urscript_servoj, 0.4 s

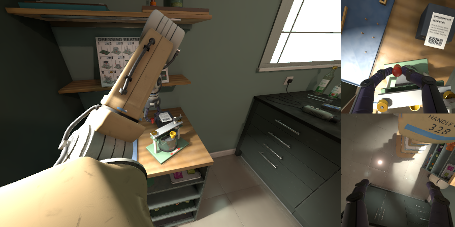R joints 170 19 -118 104 -84 71 68, 257 -203 425, 0 0 -100, 0 100 0, 126, tips 0 -74 146, 0 74 147. L joints 136 21 115 97 33 32 -33, 261 646 173, -1 14 -99, 99 11 0, 14, tips 0 13 146, 0 -17 146. Torso joints 534. Base. Head 61 31. Camera 62 80 567, 42 75 -52, 87 -49 0
servoj([2.9590, 0.3317, -2.0617, 1.8070, -1.4706, 1.2402, 1.1870]) # right
rq_move(0) # right
set_thumb([0.000, -0.074, 0.146]) # right
set_index([0.000, 0.074, 0.147]) # right
servoj([2.3744, 0.3618, 2.0046, 1.6989, 0.5747, 0.5552, -0.5830]) # left
rq_move(226) # left
set_thumb([0.000, 0.013, 0.146]) # left
set_index([0.000, -0.017, 0.146]) # left
set_torso([0.534])
set_base([0.000, 0.000, 0.0000])
set_head([1.0595, 0.5425])

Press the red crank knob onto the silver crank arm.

servoj([2.9587, 0.3322, -2.0589, 1.8077, -1.4698, 1.2402, 1.1908]) # right
servoj([2.3810, 0.2276, 2.0905, 1.5401, 0.7072, 0.6976, -0.7606]) # left
rq_move(254) # left
set_thumb([0.000, -0.011, 0.133]) # left
set_index([0.000, 0.020, 0.125]) # left
set_base([0.000, 0.000, -0.0004])
set_head([1.0604, 0.5397])
